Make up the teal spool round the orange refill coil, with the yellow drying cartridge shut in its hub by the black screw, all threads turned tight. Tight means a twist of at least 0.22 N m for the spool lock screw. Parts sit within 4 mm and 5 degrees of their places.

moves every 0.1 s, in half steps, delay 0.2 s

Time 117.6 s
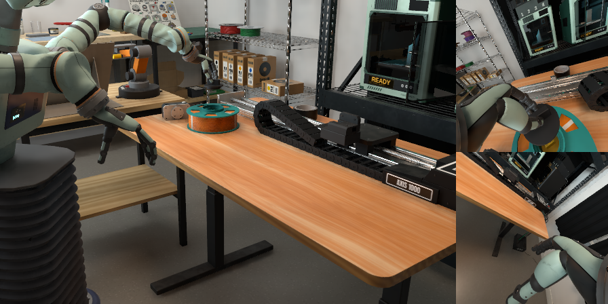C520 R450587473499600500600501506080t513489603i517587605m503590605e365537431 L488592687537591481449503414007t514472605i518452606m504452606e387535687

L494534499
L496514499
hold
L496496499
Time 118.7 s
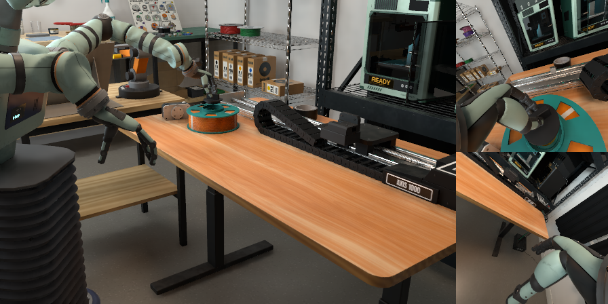C520 R450587473499600500600501506080t513489603i517587605m503590605e365537431 L487605688537591481450502413007t514472605i518452606m504452606e388543689

L498506500
L498506500504500501500i499510496
L496508501
L496508499502500500500
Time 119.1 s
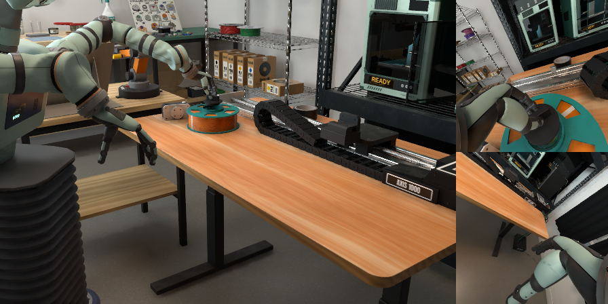C520 R450587473499600500600501506080t513489603i517587605m503590605e365537431 L487606688537591483450504413007t514472605i518452606m504452606e389545690

L496506499502500500500
L496506499
L496508499
L498508500
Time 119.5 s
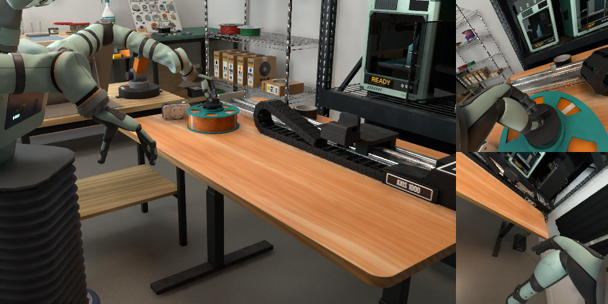C520 R450587473499600500600501506080t513489603i517587605m503590605e365537431 L487609688536592486450506413007t514472605i518453605m504452606e389548690

L498508500
L496506499
L496504499
hold
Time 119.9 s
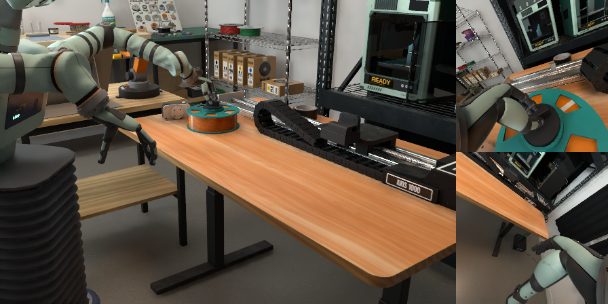C520 R450587473499600500600501506080t513489603i517587605m503590605e365537431 L487612688536592486450506413007t514472605i518453605m504453606e389550691

hold
L498500502500514500500
L498500502500528500500
L498500502500534500500
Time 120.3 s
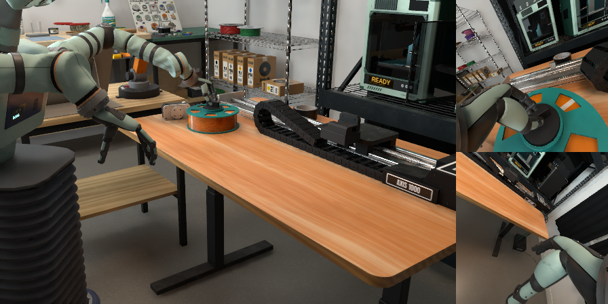C520 R450587473499600500600501506080t513489603i517587605m503590605e365537431 L487612688536592486450506413007t514472604i518452605m504452606e389551691

L498500502500534500500t499487496
L498500500500534500500
L498500500500534500500
L498500500500534500500
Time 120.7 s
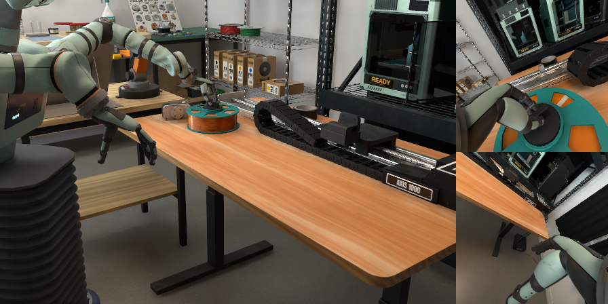C520 R450587473499600500600501506080t513489603i517587605m503590605e365537431 L487612688532592478431506427007t515472604i518452606m504453605e388546690

L498500502500534500500
L498500502500534500500
L500500500500534500500
L500500500500534500500
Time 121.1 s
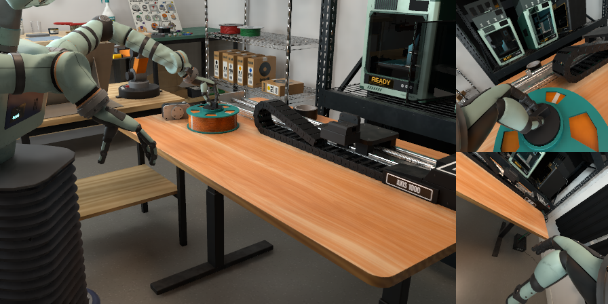C520 R450587473499600500600501506080t513489603i517587605m503590605e365537431 L487612688525592470415506448007t515472604i518452606m504453605e388544690

L498500500500536500500
L498498500500536500500
L498500500500534500500
L498500500500534500500
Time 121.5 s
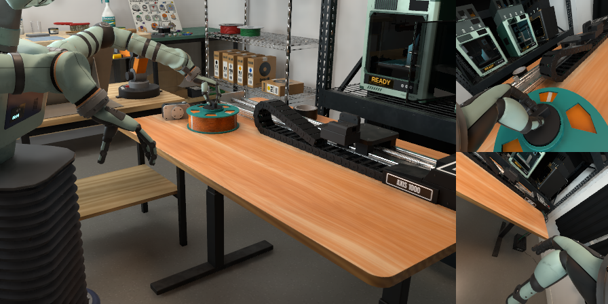C520 R450587473499600500600501506080t513489603i517587605m503590605e365537431 L487612688516592465404506471007t515472605i518452605m504454605e388552692

L498498500500532500500
L498500500500520500500
L496500499500508500500t498486496
hold
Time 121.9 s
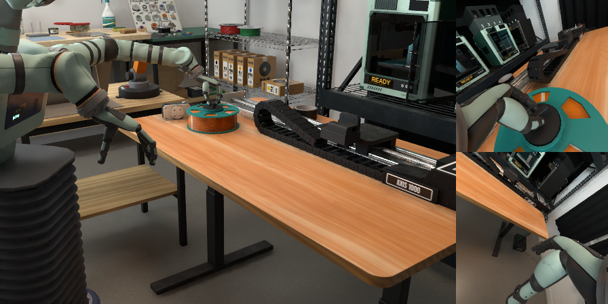C520 R450587473499600500600501506080t513489603i517587605m503590605e365537431 L487612688507592462400506496007t515472605i518452605m504454605e390564692

hold
L498496500
hold
hold
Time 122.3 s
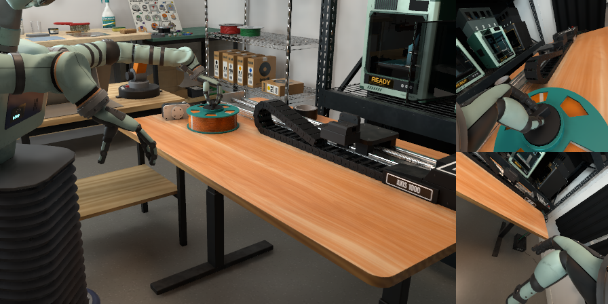C520 R450587473499600500600501506080t513489603i517587605m503590605e365537431 L487612688506592461400506500007t515472605i518452605m504454605e390565692

hold
L496498499t497488496i499509497m500503499
Lt499495499i499504499m500501500
Lt500501500i500499500m500499500
hold
Lt500502500i500498500m500498500
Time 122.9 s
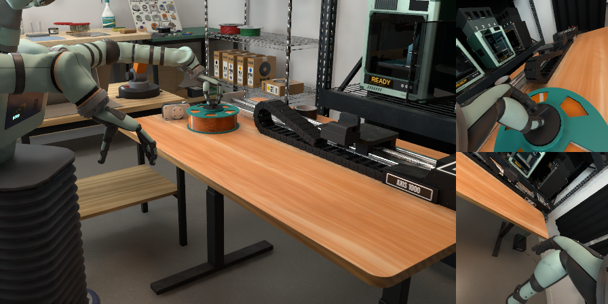C520 R450587473499600500600501506080t513489603i517587605m503590605e365537431 L487612688506592461400506500008t514472605i518452606m504453606e390565692

Lt500502500i500498500m500498500
Lt500505500i500495500m500495500
Lt499508499i500491499m500487499
Lt499512499i500486499m500481499
Lt498515499i500483500m500480499
Lm500487500
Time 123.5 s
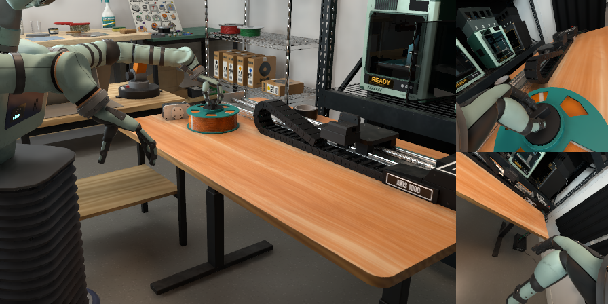C520 R450587473499600500600501506080t513489603i517587605m503590605e365537431 L487613688506592462400506500019t515478605i518446606m504447605e390565692

hold
Li499497500
hold
hold
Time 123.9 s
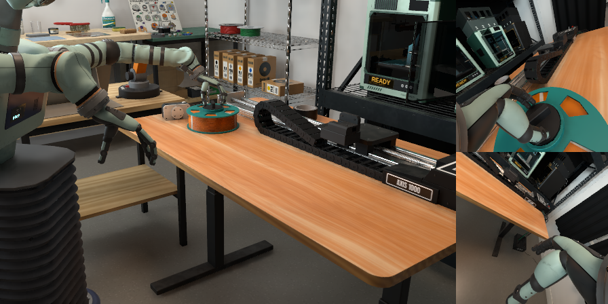C520 R450587473499600500600501506080t513489603i517587605m503590605e365537431 L487613688506592461400506500050t513492604i518430606m504428605e390565692

L500494500513500498500
L502494502527498495500
L504492503534496494500
L506490501534496494500
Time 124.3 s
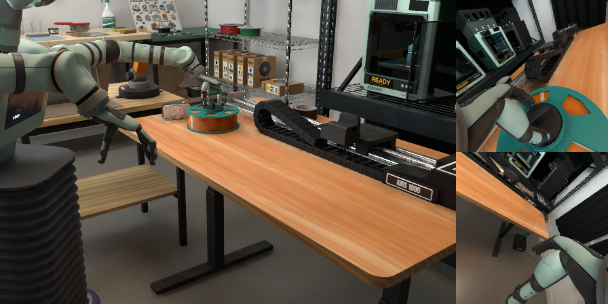C520 R450587473499600500600501506080t513489603i517587605m503590605e365537431 L488612689507594468400507500052t512493604i517428606m504428605e390564692

L506490503533498496500
L504490503533498496500
L502492500521498496500
hold
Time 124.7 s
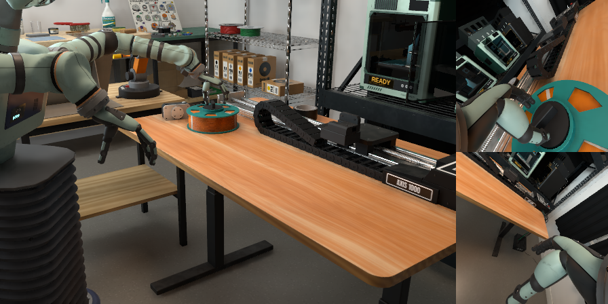C520 R450587473499600500600501506080t513489603i517587605m503590605e365537431 L490612690511599493401511500052t513493604i517428606m504428605e390556691

L498496502502500500500
hold
hold
hold
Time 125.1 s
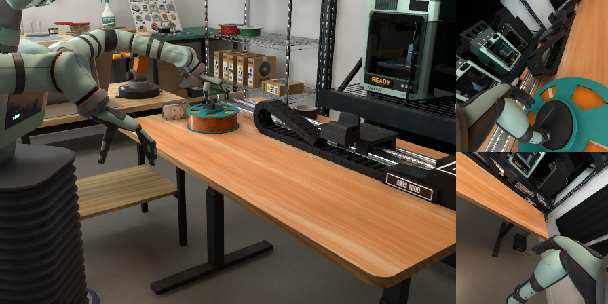C520 R450587473499600500600501506080t513489603i517587605m503590605e365537431 L490611691512599500401512500052t513493604i517428606m504428605e390553691

hold
L498496500500498498500
L502496502500496498500
L507496507500494500500
L510496510500494500500
L517496509500492500500
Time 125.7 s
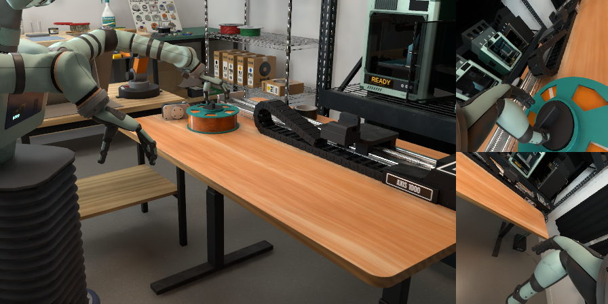C520 R450587473499600500600501506080t513489603i517587605m503590605e365537431 L491611691513599500401513498052t513493604i517428606m504428605e390554691

L521498508500490500500
L522498502500490498500t499497501
L521496494500492498500t499496501
L518496489500492500500t500495501
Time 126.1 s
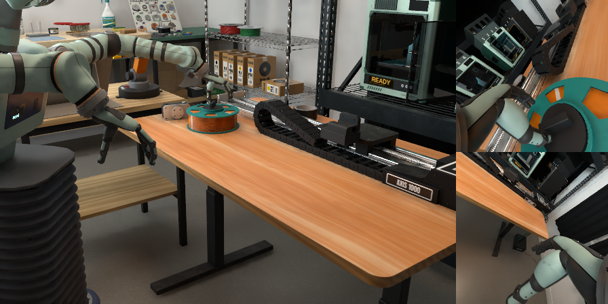C520 R450587473499600500600501506080t513489603i517587605m503590605e365537431 L495611693512599501401512492055t513496604i517428606m504428605e394559691

L515498484500492500500t501494501
L510498479500490498500t502494500
L504496476500490498500t503495500
L496496475500492500500t504496500
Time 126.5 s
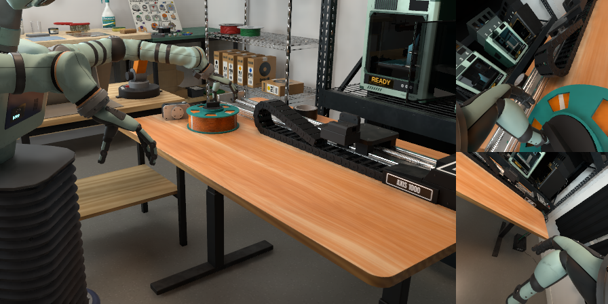C520 R450587473499600500600501506080t513489603i517587605m503590605e365537431 L499612691512599501402512486054t510495605i517428606m504428605e397562689

L492496476500492500500t505499500
L485496479500490498500t505501500
L479498482500490498500t504503500
L476498488500492500500t502505500
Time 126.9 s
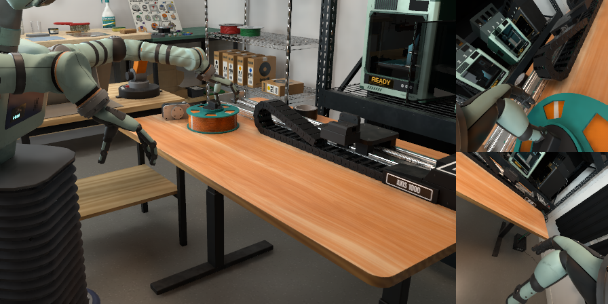C520 R450587473499600500600501506080t513489603i517587605m503590605e365537431 L500611686512599502403512479047t512488605i517428606m504428605e398562689

L475498494500492502500t501506500
L473496502500490500500t500506500
L473498505500490500500t499506500
L474498512500492500500
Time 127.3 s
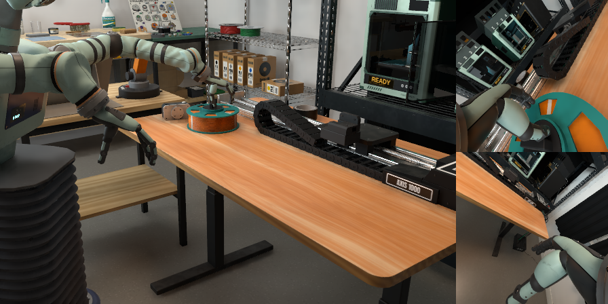C520 R450587473499600500600501506080t513489603i517587605m503590605e365537431 L495612684512599503405513472049t515489605i517428606m504428605e395558690

L477496516500492500500t497504499
L482496521500492500500
L486496524500492500500t496502499
L491496527500492500500
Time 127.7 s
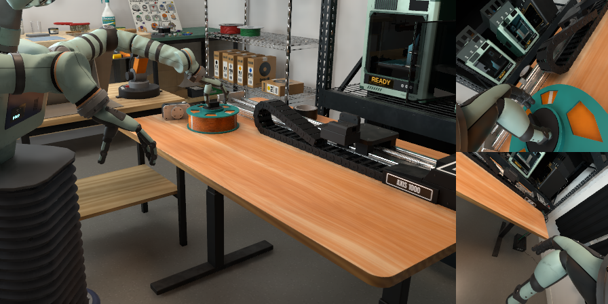C520 R450587473499600500600501506080t513489603i517587605m503590605e365537431 L490612687512599504407513465053t515494604i517428606m504428605e391551690

L498498526500492500500t496501500
L504498525500490500500t496500500
L510498522500490500500
L515496519502492500500t496497501
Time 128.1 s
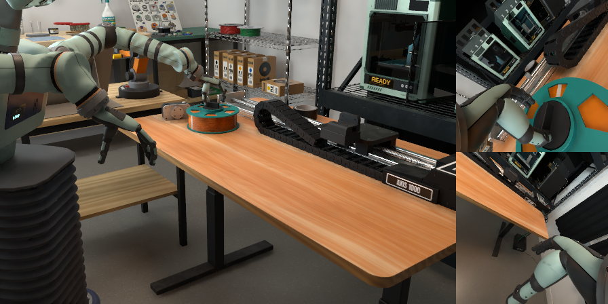C520 R450587473499600500600501506080t513489603i517587605m503590605e365537431 L489612692512599505409513460055t514496604i517428606m504428605e391551690

L518498513502492500500
L521498508500492500500t498495501
L522498502500492500500t500494500
L519498495500490498500t501493500
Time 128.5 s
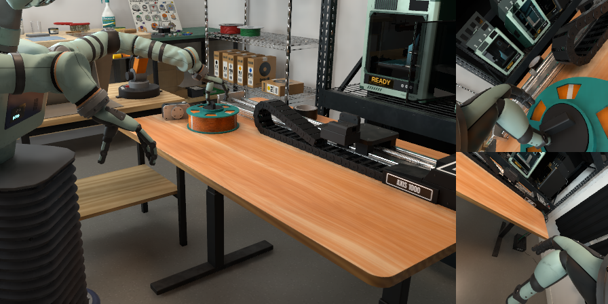C520 R450587473499600500600501506080t513489603i517587605m503590605e365537431 L492612696511599506412512453057t511497604i517428606m504428605e394556690

L518496489500490498500t502493500
L515496484502492500500t503494500
L510496479500492500500t505496500
L504496476500490498500
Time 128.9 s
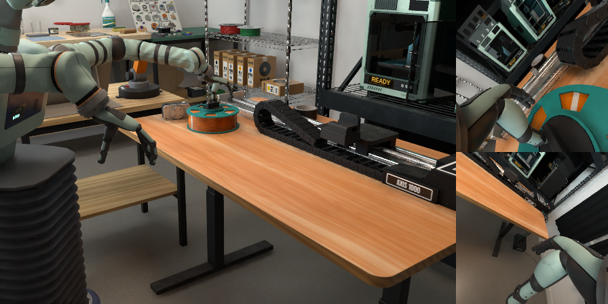C520 R450587473499600500600501506080t513489603i517587605m503590605e365537431 L497612695510599506416512447053t508493604i517428606m504428605e398562689

L500498476500490498500t506500500
L492498474500492500500t505502500
L486496477500492500500t504504500
L481496482500490498500t503505500
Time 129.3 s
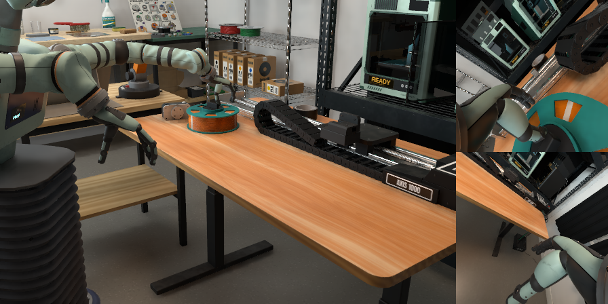C520 R450587473499600500600501506080t513489603i517587605m503590605e365537431 L499612691510599507420512442047t511488604i517428606m504428605e401565687

L476498488500490500500t501506500
L473498493500492500500t500506500
L472498497500492500500t498506500
L471496503500492500500t497505500
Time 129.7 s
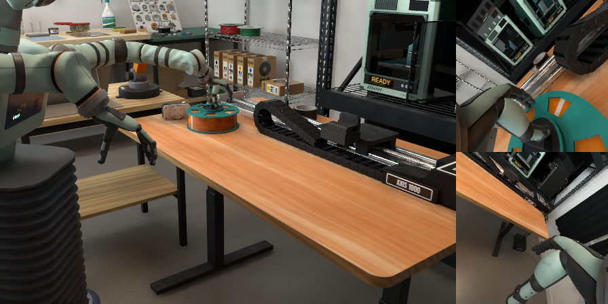C520 R450587473499600500600501506080t513489603i517587605m503590605e365537431 L495612687510599508424513436049t516490604i517428606m504428605e400563688

L474496510500492500500t497504500
L477496516500490502500t496503500
L481496519500490502500t496502500
L484496524500492500500t496501500
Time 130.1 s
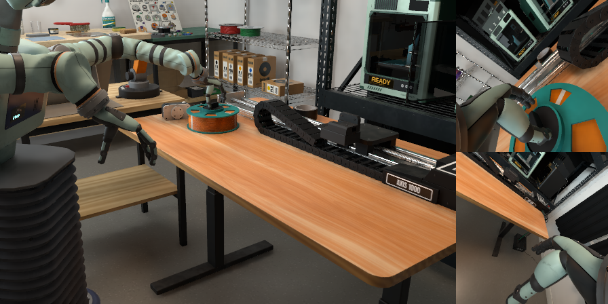C520 R450587473499600500600501506080t513489603i517587605m503590605e365537431 L490612688510599509428513432054t516494604i517428606m504428605e397559689

L490498525500492500500t496500500
L498498526500492500500t496499500
L502498525500492500500t496498500
L508496524502492500500t497497500
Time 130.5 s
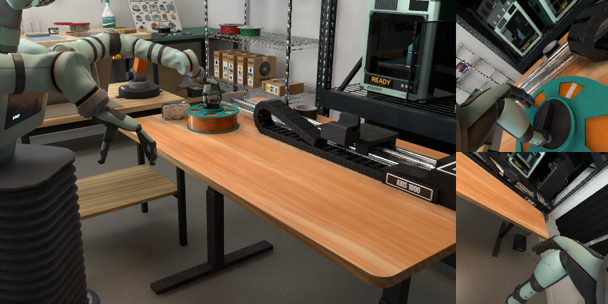C520 R450587473499600500600501506080t513489603i517587605m503590605e365537431 L487612692509599509433512426056t514496604i517428606m504428605e395557690

L513496520502490500500t498496500
L518498515500490498500t499495500
L519498507500492498500
L520496501500492500500t501494500
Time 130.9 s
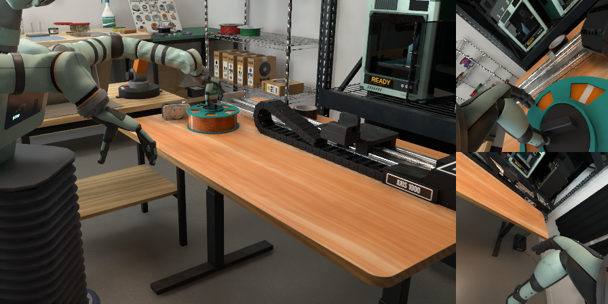C520 R450587473499600500600501506080t513489603i517587605m503590605e365537431 L489612698507599510439512422056t511497604i517428606m504428605e397560689

L521498496500492500500t502494500
L518498489502492498500t504494500
L515496484502490498500
L512498480500490500500t505498501
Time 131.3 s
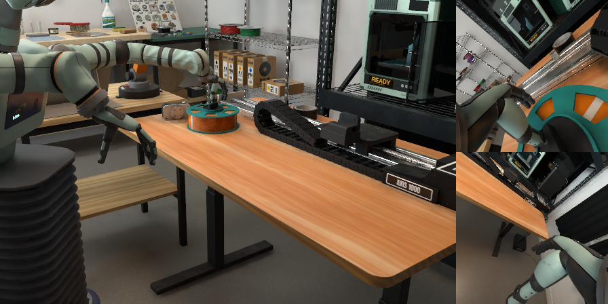C520 R450587473499600500600501506080t513489603i517587605m503590605e365537431 L494613698507599510444512418052t508493604i517428606m504428605e404566686

L506498475500490500500t506501501
L498498473500492498500t505503501
L492496476500492498500t504505500
L486498477500490500500t502506500
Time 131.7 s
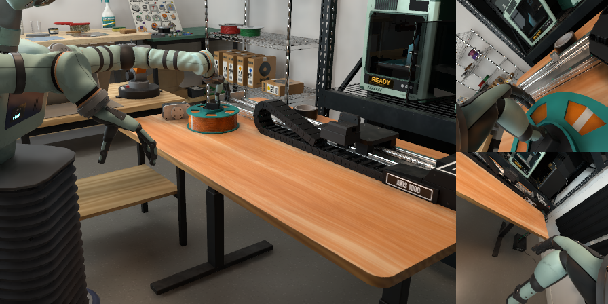C520 R450587473499600500600501506080t513489603i517587605m503590605e365537431 L496613695506599511450512414047t512487605i517428606m504428605e407569684

L481498481500490500500t501506500
L476498484500492500500t499506500
L473496489500494500500
L472496495500496500500t497504499
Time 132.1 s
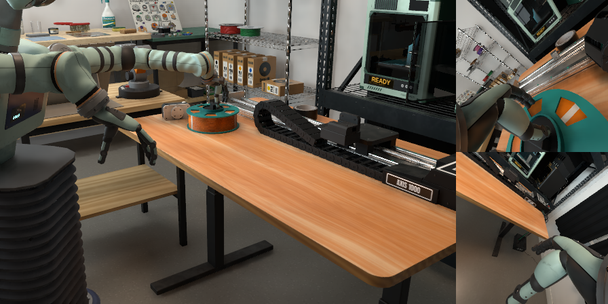C520 R450587473499600500600501506080t513489603i517587605m503590605e365537431 L494613690506599511456513411050t516491605i517428606m504428605e408569684

L473496502t497503499
L474498508t496503499
L478496512
L481496517t496501500
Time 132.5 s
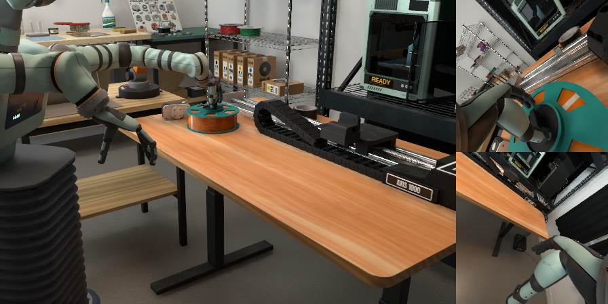C520 R450587473499600500600501506080t513489603i517587605m503590605e365537431 L489613689506599511459513410053t516494604i517428606m504428605e404567686

L484496520t496500500
L491496519t496498500
L496498513500500502500t496497500
L501496496495500503500t497496500
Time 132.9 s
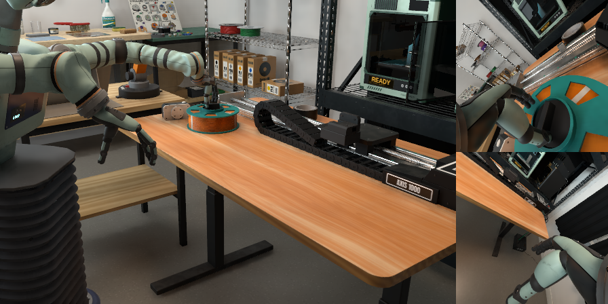C520 R450587473499600500600501506080t513489603i517587605m503590605e365537431 L485613692506599511459513410056t514497604i517428606m504428605e400563688

L506494479489500504500
L509494469487500506500t500497500
L512494468487500506500t502499501
L506496479491500505500
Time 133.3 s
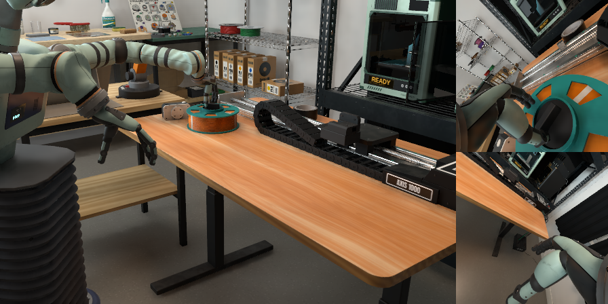C520 R450587473499600500600501506080t513489603i517587605m503590605e365537431 L485613691503600507459508409053t510494604i517428606m504428605e401564687

Lt502500500
hold
L498496500
hold
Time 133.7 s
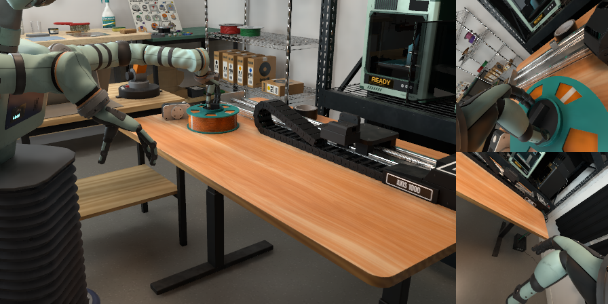C520 R450587473499600500600501506080t513489603i517587605m503590605e365537431 L487613687500600501459501409052t512493605i517428606m504428605e404566686

hold
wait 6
L498498500500496500500t500495500i500504499m499505500
L498498500498492500500i500504499
L498496500498486500500t500495500i500505500
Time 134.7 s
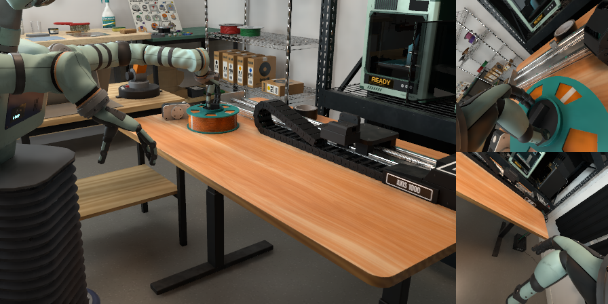C520 R450587473499600500600501506080t513489603i517587605m503590605e365537431 L487613687500600501459501409052t513493604i517428606m504428605e404566686

L498496502500482500500t500496500i500505500m500505500
L498496502500482498500t500496500i500505500m500505500
L498498500500484498500t500496500i500505500
L498496500500486500500t500496500i500504500m500504500
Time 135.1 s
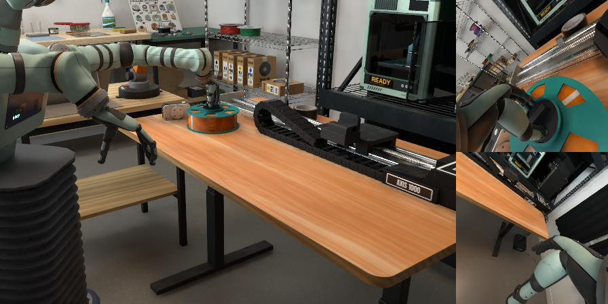C520 R450587473499600500600501506080t513489603i517587605m503590605e365537431 L487613687500600500471500404039t513486604i517436605m503435605e407567684

L498496502500490500500t500496500i500504500m500504500
L498500502t500496500i500504500m500504500
L498502500t500496500i500504500m500504500
L498502500t500496500i500504500m500504500
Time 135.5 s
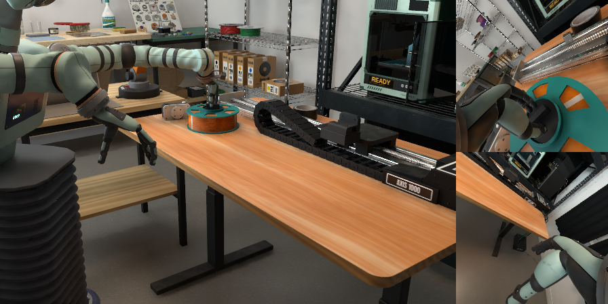C520 R450587473499600500600501506080t513489603i517587605m503590605e365537431 L487613687501600500478500402031t513483604i517440605m503439605e408568683

L498502500t500496500i500504500m500504500
Lt500496500i500504500m500504500
Lt500496500i500504500m500504500
Lt500496500i500504500m500504500
